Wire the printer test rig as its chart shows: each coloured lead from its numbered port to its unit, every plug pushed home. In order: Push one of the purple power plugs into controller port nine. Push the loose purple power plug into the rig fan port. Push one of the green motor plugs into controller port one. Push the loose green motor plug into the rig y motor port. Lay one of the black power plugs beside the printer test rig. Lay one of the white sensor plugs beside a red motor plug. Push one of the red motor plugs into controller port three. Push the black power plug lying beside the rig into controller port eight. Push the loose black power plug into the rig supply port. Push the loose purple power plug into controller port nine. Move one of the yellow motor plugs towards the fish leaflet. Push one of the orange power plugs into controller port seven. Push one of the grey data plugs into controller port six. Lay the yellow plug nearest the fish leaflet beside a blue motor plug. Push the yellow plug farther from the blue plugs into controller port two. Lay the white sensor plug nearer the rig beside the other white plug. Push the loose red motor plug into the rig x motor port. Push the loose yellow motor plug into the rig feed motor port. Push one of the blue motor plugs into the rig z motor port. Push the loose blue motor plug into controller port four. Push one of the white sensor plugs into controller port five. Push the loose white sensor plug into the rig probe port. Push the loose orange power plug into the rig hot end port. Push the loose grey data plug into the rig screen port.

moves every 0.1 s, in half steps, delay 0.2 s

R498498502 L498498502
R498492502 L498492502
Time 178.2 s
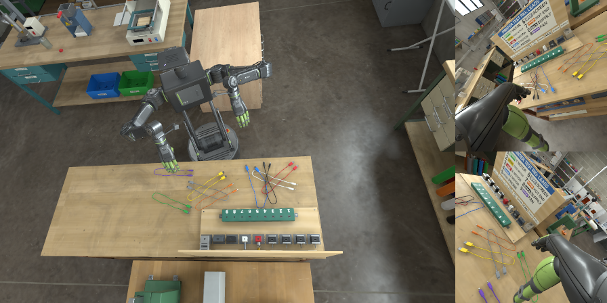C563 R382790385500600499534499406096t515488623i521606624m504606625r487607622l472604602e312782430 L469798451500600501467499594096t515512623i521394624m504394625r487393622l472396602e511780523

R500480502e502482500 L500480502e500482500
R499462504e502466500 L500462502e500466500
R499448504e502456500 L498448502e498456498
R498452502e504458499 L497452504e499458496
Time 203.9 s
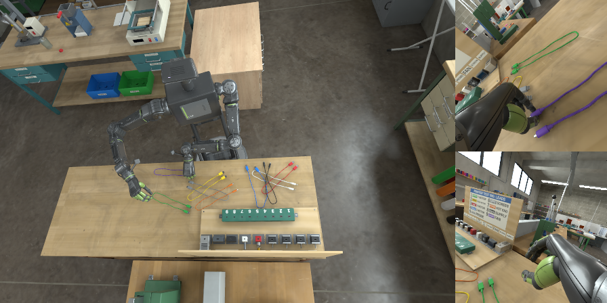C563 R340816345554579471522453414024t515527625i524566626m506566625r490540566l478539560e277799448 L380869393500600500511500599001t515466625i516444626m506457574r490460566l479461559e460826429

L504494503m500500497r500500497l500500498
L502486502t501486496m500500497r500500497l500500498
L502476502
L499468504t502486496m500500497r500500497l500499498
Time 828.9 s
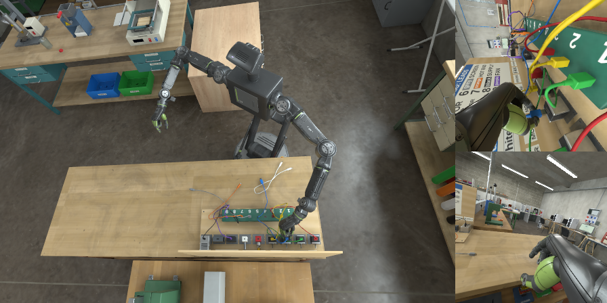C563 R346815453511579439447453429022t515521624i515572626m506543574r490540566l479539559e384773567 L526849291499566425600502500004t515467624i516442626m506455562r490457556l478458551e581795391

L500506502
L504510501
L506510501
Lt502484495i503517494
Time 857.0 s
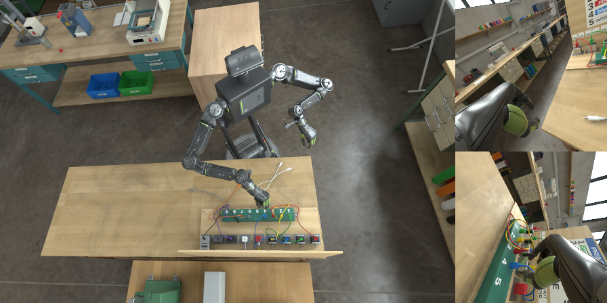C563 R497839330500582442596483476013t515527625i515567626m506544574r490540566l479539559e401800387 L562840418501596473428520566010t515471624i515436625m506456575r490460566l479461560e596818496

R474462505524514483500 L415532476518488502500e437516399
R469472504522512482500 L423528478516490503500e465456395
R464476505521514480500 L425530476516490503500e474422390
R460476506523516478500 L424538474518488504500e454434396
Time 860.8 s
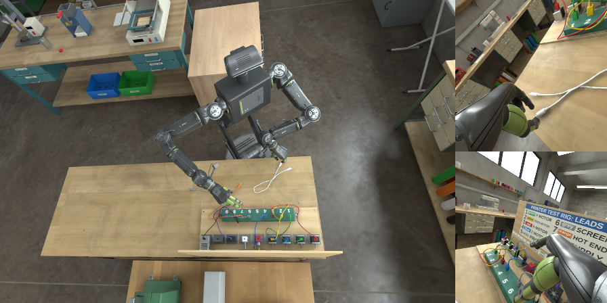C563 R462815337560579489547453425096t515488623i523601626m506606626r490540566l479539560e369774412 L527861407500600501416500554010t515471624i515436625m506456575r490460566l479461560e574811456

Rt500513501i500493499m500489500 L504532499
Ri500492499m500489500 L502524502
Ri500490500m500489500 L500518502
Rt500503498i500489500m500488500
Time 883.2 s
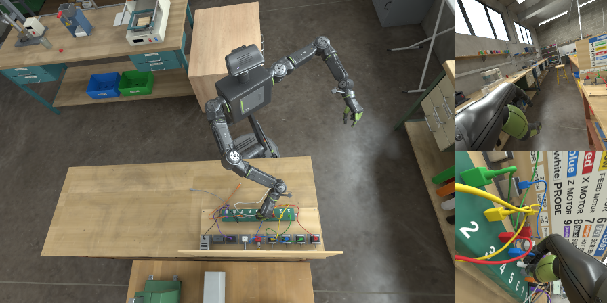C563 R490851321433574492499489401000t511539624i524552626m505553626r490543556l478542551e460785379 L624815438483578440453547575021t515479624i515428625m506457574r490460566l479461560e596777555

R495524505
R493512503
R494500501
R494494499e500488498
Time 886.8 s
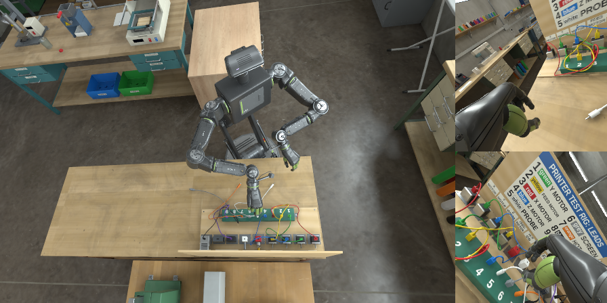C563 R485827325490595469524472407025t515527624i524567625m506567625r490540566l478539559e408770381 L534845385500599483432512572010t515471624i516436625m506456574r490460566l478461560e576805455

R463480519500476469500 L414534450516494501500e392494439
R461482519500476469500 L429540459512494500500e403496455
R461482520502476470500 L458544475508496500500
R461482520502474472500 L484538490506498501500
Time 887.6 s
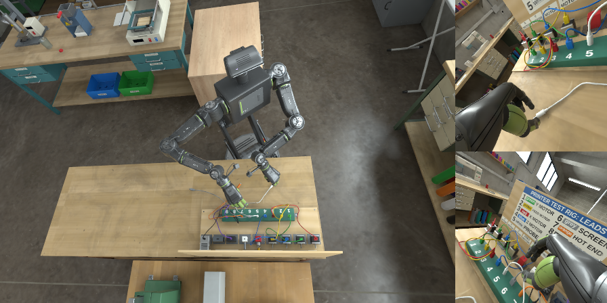C563 R471820332538589476541460418025t515527624i524567625m506567625r490540566l478539559e377776402 L511860371500600500427500568010t515471624i516436625m506456574r490460566l478461560e550807442

R482490508503486484500
R480490510503486486500
R477488512502488488500
R477486514500490490500
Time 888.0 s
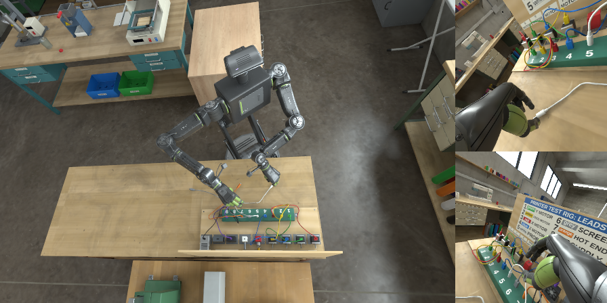C563 R466818334553583483545456422025t515527624i524567625m506567625r490540566l478539559e371779409 L511860371500600500427500568010t515471624i516436625m506456574r490460566l478461560e550807442

R487488514499494494500
hold
R503496505
hold
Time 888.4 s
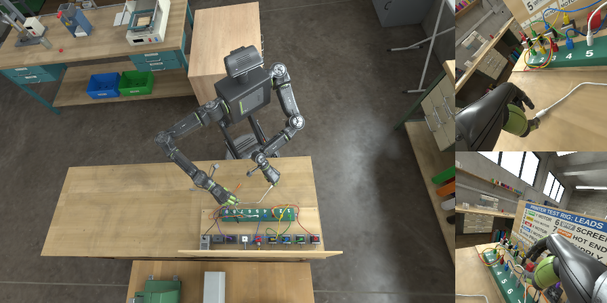C563 R462816336560579488546453425025t515527624i524567625m506567625r490540566l478539559e368780413 L511860372500600499427500568010t515471624i516436625m506456574r490460566l478461560e550807442

hold
hold
R503496507
R504494509 L503498505
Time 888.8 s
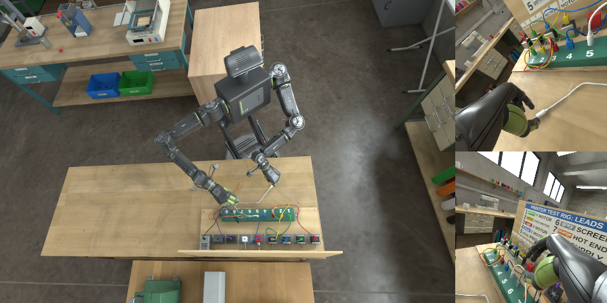C563 R462816336560579488547453425025t515527624i524567625m506567625r490540566l478539559e368780413 L511860371500600499427500568010t515471624i516436625m506456574r490460566l478461560e550807442

hold
R505496507
hold
hold
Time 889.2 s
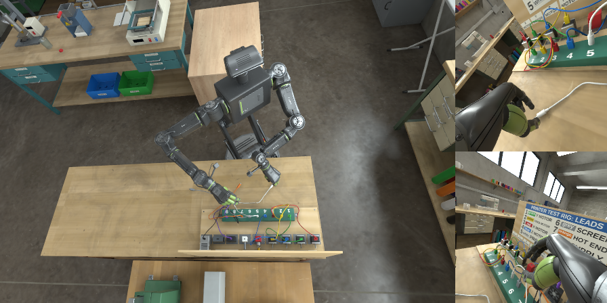C563 R462815337560579488547453425025t515527624i524567625m506567625r490540566l478539559e368780413 L511860372500600499427500568010t515471624i516436625m506456574r490460566l478461560e550807442

L505514497
L510532492
L508538493
L504532499500500500500
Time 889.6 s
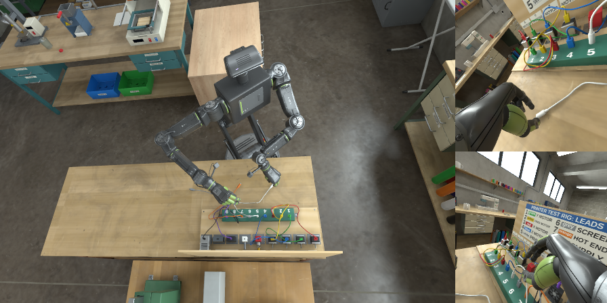C563 R462815337560579488547453425025t515527624i524567625m506567625r490540566l478539559e368780413 L512862371500600500427500568010t515471624i516436625m506456574r490460566l478461560e550807442

L502524502
L502516502
L502508502
hold
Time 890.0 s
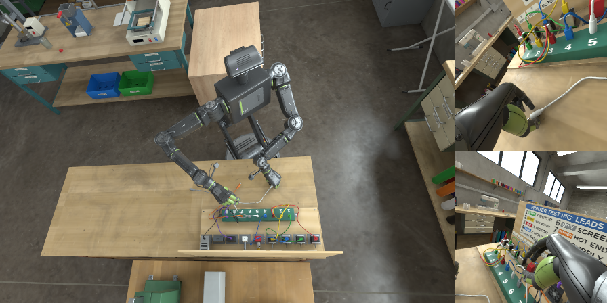C563 R462815337560579488547453425025t515527624i524567625m506567625r490540566l478539559e368780413 L512869370500600500427500569010t515471624i516436625m506456574r490460566l478461560e548811443

hold
hold
L502502502t500494500i500503500
L502500502
R502496502 Li500503500
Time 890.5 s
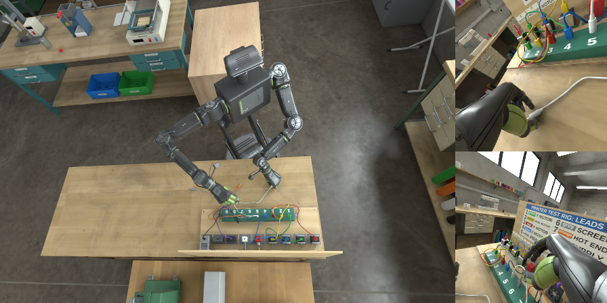C563 R462815337560579488547453425025t515527624i524567625m506567625r490540566l478539559e368780413 L512869370500600500427500569010t515471624i516436625m506456574r490460566l478461560e548811443

L504500503t501493499i500504500
Lt501494499
Lt500495500i500504501
Lt500499500i500501500
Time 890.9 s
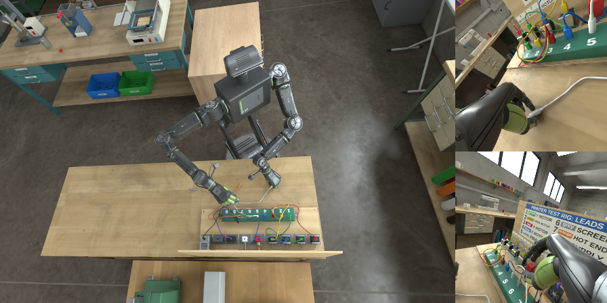C563 R462815337560579488547453425025t515527624i524567625m506567625r490540566l478539559e368780413 L512869370500600500427500569002t515465624i516440625m506456574r490460566l478461560e548811443

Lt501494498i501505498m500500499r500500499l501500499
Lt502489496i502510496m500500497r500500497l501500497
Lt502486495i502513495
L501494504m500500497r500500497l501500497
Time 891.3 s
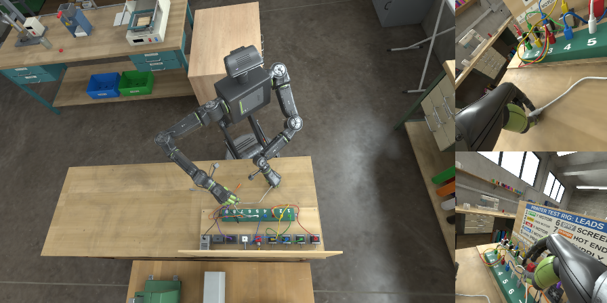C563 R462815337560579488547453425025t515527624i524567625m506567625r490540566l478539559e368780413 L512869370500600500427500569000t515464624i516442625m506456574r490460566l479461559e548811443

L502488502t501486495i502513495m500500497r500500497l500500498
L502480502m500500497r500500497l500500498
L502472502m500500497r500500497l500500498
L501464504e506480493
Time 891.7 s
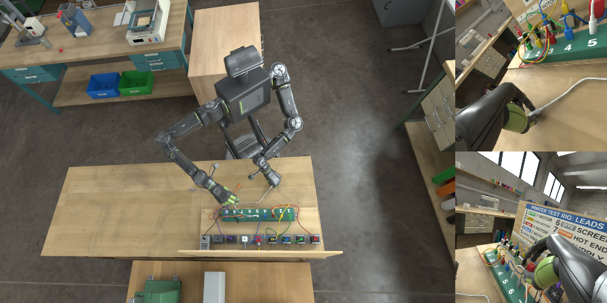C563 R462815337560579488547453425025t515527624i524567625m506567625r490540566l478539559e368780413 L512867370500600500427500568000t515463624i516442625m506456569r490460561l479460555e548810443

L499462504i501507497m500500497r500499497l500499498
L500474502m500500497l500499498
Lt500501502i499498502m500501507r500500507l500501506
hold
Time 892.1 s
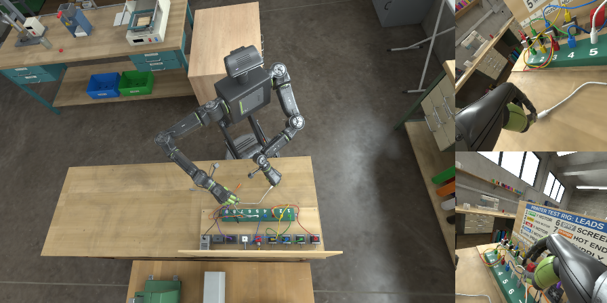C563 R462815337560579488547453425025t515527624i524567625m506567625r490540566l478539559e368780413 L513861370500600500427500568000t515458622i517448623m506455567r490459559l479460553e550807442

Lt500500502i500500502
Lt500507500i499495500
Lt500514500i499488500
hold
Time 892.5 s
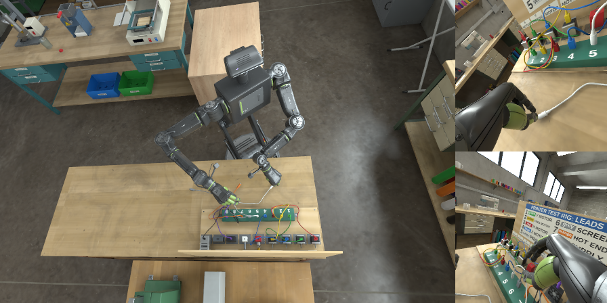C563 R462815337560579488547453425025t515527624i524567625m506567625r490540566l478539559e368780413 L512861370500600500427500568000t515460625i516445626m506457574r490460566l479461560e550807442

hold
hold
hold
hold
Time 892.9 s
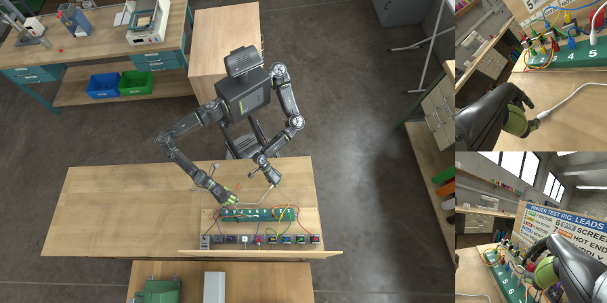C563 R462815337560579488547453425025t515527624i524567625m506567625r490540566l478539559e368780413 L512861370500600500427500568013t515473624i515434626m506456574r490460566l479461560e550807442

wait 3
L500510498500504500500
L501524496500506500500
L500532498500506500500
L500530500500506500500
L500524502
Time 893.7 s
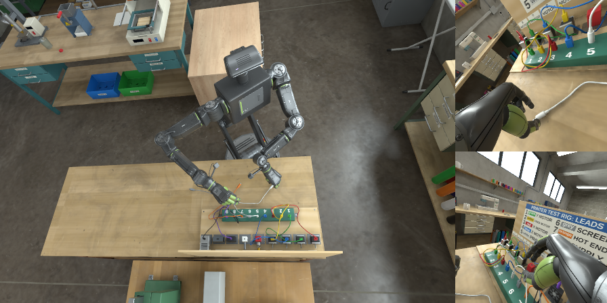C563 R462815337560579488547453425025t515527624i524567625m506567625r490540566l478539559e368780413 L512864369500600500429500570013t515473624i515433626m506456574r490460566l479461560e549809442

L502518502
hold
hold
hold
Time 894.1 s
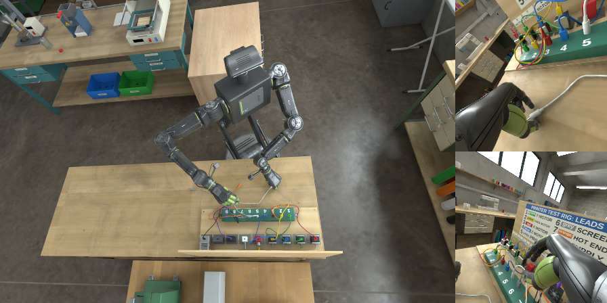C563 R462815337560579488547453425025t515527624i524567625m506567625r490540566l478539559e368780413 L512869369500600500431500572013t515473624i515434626m506456574r490460566l479461560e548810443

L502502502t500494500i500506500
L502500502
L501500504t501493500i501506500
Lt500495500i501508500
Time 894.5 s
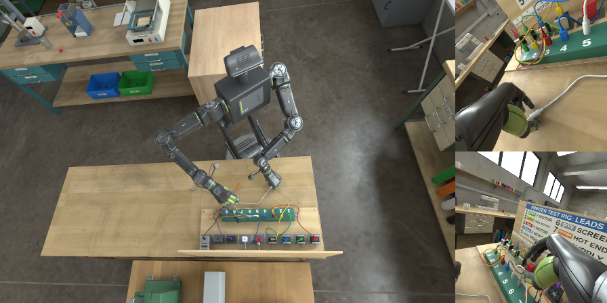C563 R462815337560579488547453425025t515527624i524567625m506567625r490540566l478539559e368780413 L512869368500600500431500572008t515470625i515436626m506456574r490460566l479461560e548810443

Lt500495500i501507500
Lt500495500i501509499
Lt500495500
L499500504t500495498i501509497
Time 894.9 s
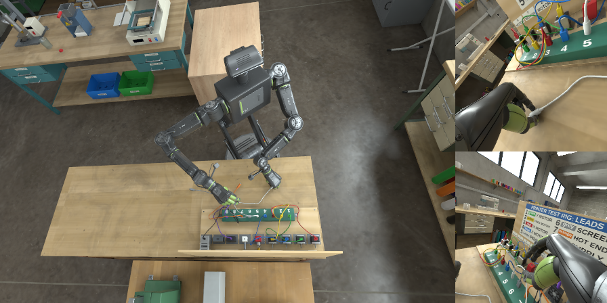C563 R462815337560579488547453425025t515527624i524567625m506567625r490540566l478539559e368780413 L512869369501600500431501572001t515465625i516441627m506456574r490460566l479461560e548810443

Lt501490496i502514495m500500497r500500497l500500498
Lt502485494i503518493l501500497
Lt502484494i503516494m500500497r500500497
Lm500500497r500500497l501499497
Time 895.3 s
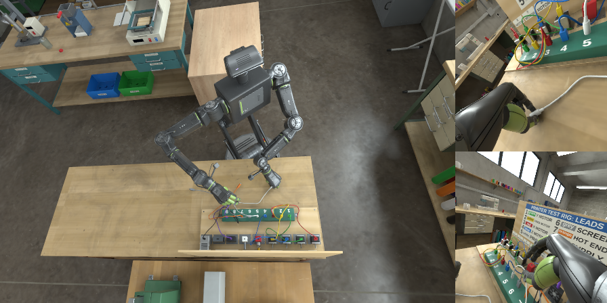C563 R462815337560579488547453425025t515527624i524567625m506567625r490540566l478539559e368780413 L512869369500600500431500572000t515464624i516444626m506456572r491460564l479461558e548810443

L501494504m500500497
L501490504t502486495m500500497r499500497l500500498
L502480502m500500497r499500497l500500498
L502472502
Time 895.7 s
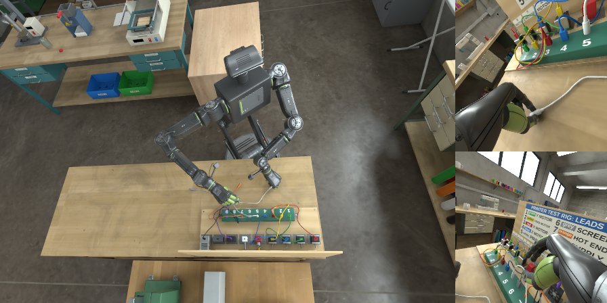C563 R462815337560579488547453425025t515527624i524567625m506567625r490540566l478539559e368780413 L512868369500600500431500572000t515464624i517444626m506456568r490460561l479460555e549810443

L502464502t502485495m500500497r500499497l500499498
L500462502e502478490
L500474502m500500497l500499498
hold
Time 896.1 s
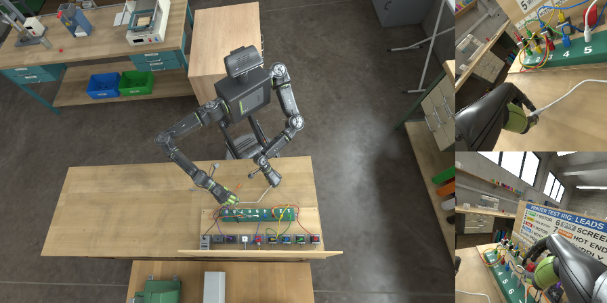C563 R462815337560579488547453425025t515527624i524567625m506567625r490540566l478539559e368780413 L512862369500600500431500572000t515464624i517444626m506456565r490459557l478460552e550807442

L501496504m500499498r500499499l500499499
hold
hold
R516502511503502505500 L500488502495498503500r500498499
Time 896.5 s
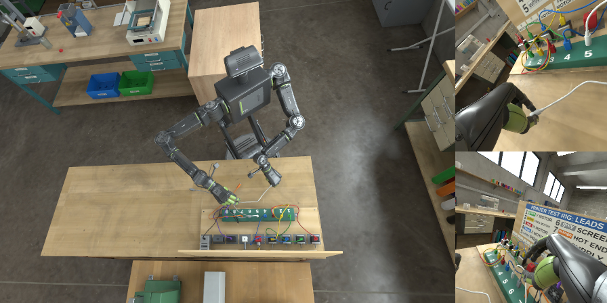C563 R462815337560579488547453425025t515527624i524567625m506567625r490540566l478539559e368780413 L512861369500600500431500572000t515464624i517444626m506456563r490459556l478459551e550806442

R531506519504504509500 L501480504491494504500
R540506523506508511500 L503478505489492506500
R542506523507512516500 L505480507484490507500
R544508523510514519500 L504480509480488508500
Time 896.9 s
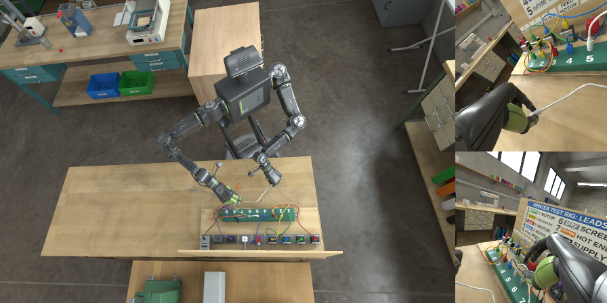C563 R466817339556582489547457423025t515527624i524567625m506567625r490540566l478539559e369780412 L512858369498600496429502570000t515464624i517444626m506455563r490457556l478458551e552806442

R548508522512516523500 L507482514476486509500
R552510523513518525500e550476445 L512486521472484508500
R556512526513520527500e560470437 L517494526470484508500
R556512526514518530500e573468433 L517496528470484508500
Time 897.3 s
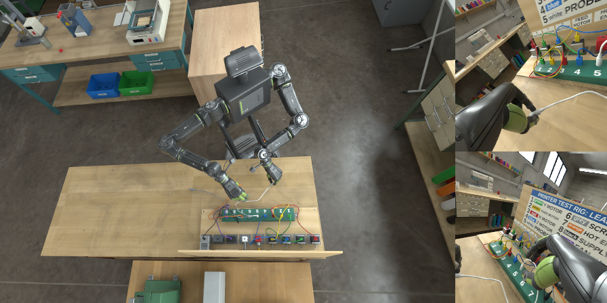C563 R475819343542590490544470415025t515527624i524567625m506567625r490540566l478539559e374777404 L513854370493598480422508562000t515464624i517444626m506455563r490457555l478458551e556808445

R556516526516516530500e585468434 L517500528470484506500
R556514526517516528500e595468438 L517498528471484504500
R556514526519516528500e599466445 L517500528469486504500
R556514526521514529500e604470452 L517498528469486504500
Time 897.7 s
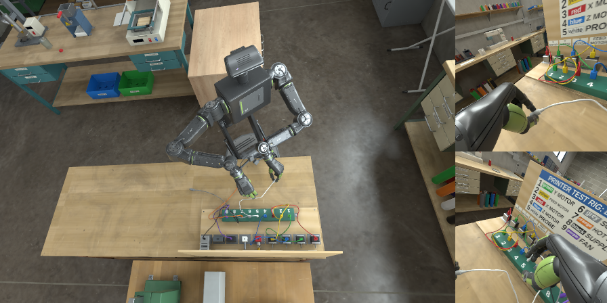C563 R488824349519598498535491407025t515527624i524567625m506567625r490540566l478539559e394769387 L517854375493589455414517548000t515464624i517444626m506455563r490457555l478458551e563815452

R556516524521512529500e606472461 L517500528469486502500
R556516524521512529500 L517498528467486499500t503485495
R556516524521512527500 L515500528472490498500
R556516524523510527500 L515500526478492499500
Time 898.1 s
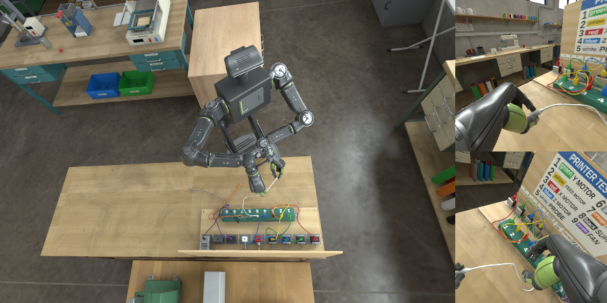C563 R499828354498599512525512404025t515527624i524567625m506567625r490540566l478539559e417763379 L521853380497576435409526534000t515464624i517444626m506455563r490457555l478458551e566820457

R554516524523508525500 L510498519484494499500
R554516524523508525500
R554518524526506524500
R554518524526506524500
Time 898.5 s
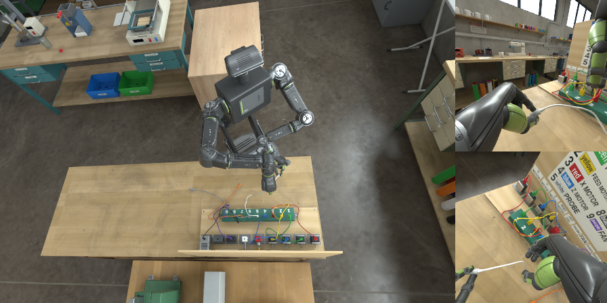C563 R510831359481593530513533407025t515527624i524567625m506567625r490540566l478539559e440763377 L523853383501567426408530526000t515464624i517444626m506455563r490457555l478458551e567823460

R552520523528506522500
R552522527528504520500
R541528531528502520500
R525536536531502519500
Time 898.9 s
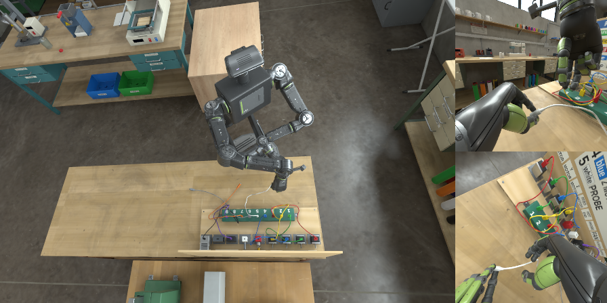C563 R521836365468580550503554416025t515527624i524567625m506567625r490540566l478539559e462769380 L523853383501567426408530526000t515464624i517444626m506455563r490457555l478458551e567823460

R511538535524500513500e550538523
R500532531e521518508
R496518520
hold
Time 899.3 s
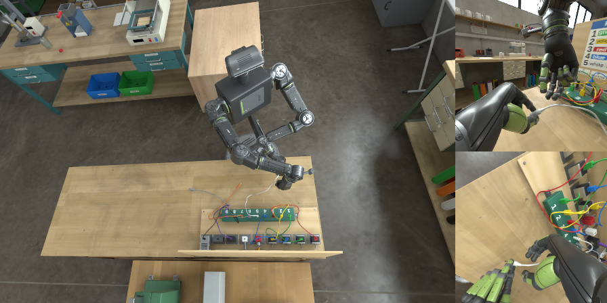C563 R525843372460567562497567426025t515527624i524567625m506567625r490540566l478539559e472776384 L524853383501567426408530526000t515464624i517444626m506455563r490457555l478458551e567823460

R497500504
hold
L502498502
hold
hold
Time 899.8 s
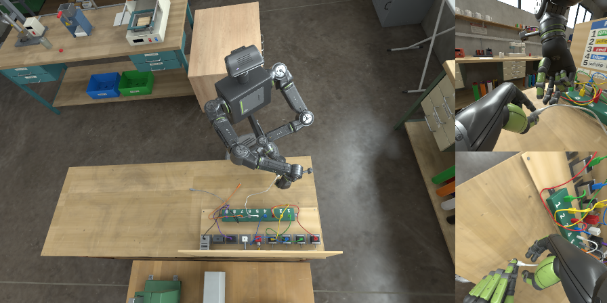C563 R524844373461568562497567425025t515527624i524567625m506567625r490540566l478539559e472776384 L523853383501567426408530526000t515464624i517444626m506455563r490457555l478458551e567823460

R496498499
Lt504485495
hold
hold
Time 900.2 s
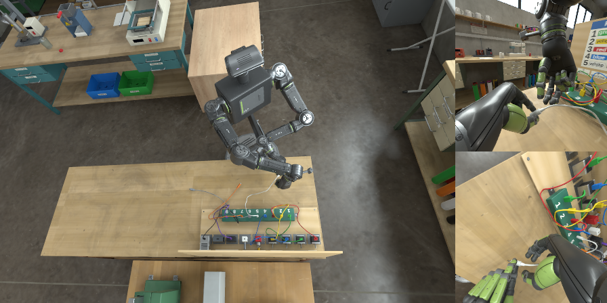C563 R524844373461568562497566425025t515527624i524567625m506567625r490540566l478539559e472776383 L524853383501567426408530526000t515464624i517444626m506455563r490457555l478458551e567823460

hold
hold
hold
hold
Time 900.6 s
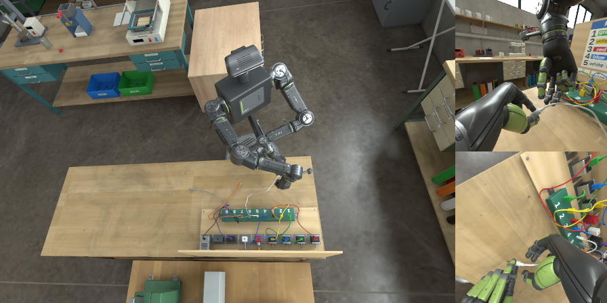C563 R524844373461568562497566425025t515527624i524567625m506567625r490540566l478539559e472776383 L524853383501567426408530526000t517464624i517444626m506455563r490457555l478458551e567823460

R499506506502498500500
R500514510506496499500
R500518512508496500500
R498516512506496499500
R497514514
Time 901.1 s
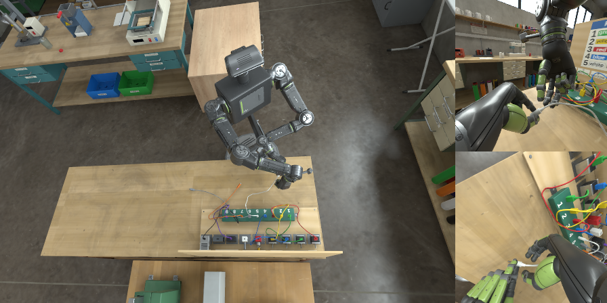C563 R524846374460566563498568427025t515527624i524567625m506567625r490540566l478539559e472778384 L524853383501567426408530526000t517464624i517444626m506455563r490457555l478458551e567823460

R497508514
R498502510500500500500
hold
Lt502484494i502515494
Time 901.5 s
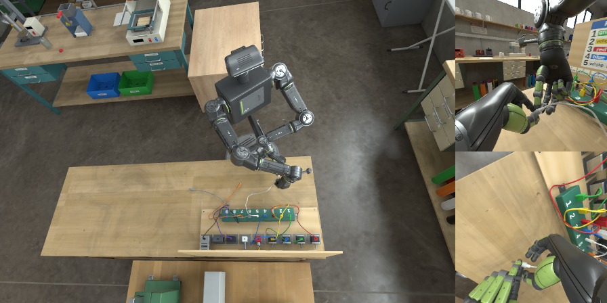C563 R523849376459565564499570429025t515527624i524567625m506567625r490540566l478539559e472780383 L524853383501567426408530526000t517464624i517444626m506455563r490457555l478458551e567823460

hold
Rt500504500i500495500m500495500
R497500504 Lt501485495
R497500504500498502500t500504500i500494500m500495500
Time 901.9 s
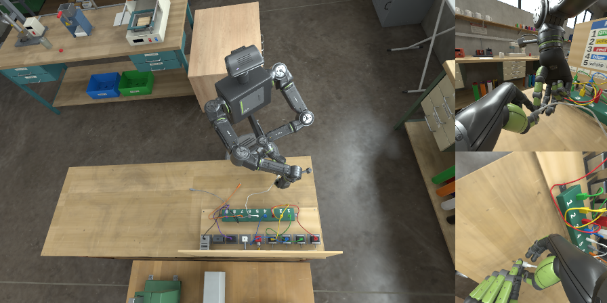C563 R523849376459564564499570429024t515527624i524567625m506567625r490540566l478539559e472780384 L524853383501567426408530526000t516464624i516443626m506455563r490457555l478458551e567823460

Rt500504500i500494500m500495500
Ri500494500m500495500
Rt499504500i499494500m500495500
Rt499504500i499494500m500494500
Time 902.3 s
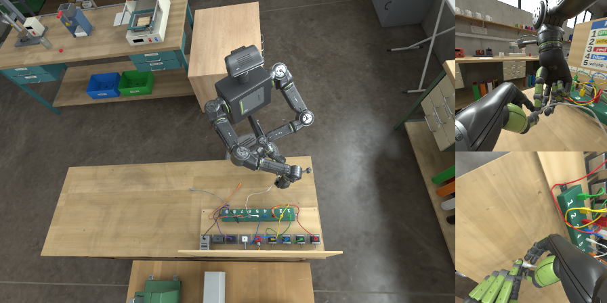C563 R523849376458564564499570429012t516532624i524559626m506560626r490540566l478539559e472780384 L524853383501567426408530526000t516464624i516444626m506455563r490457555l478458551e567823460

Rt500504500i500499499m500494499
Rt500501500i500498499m500497500
R499498504t501504499i499495499m500499499
Rt501509497i499492498m500497498r500500497l501500497
